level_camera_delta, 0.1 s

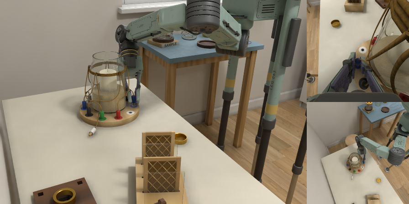R -59 473 989, 13 72 -68, -99 2 -16, 12. Base. Camera 522, 1 44 90, 100 -2 0

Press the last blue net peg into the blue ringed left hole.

R499502498500500500494 B500500500
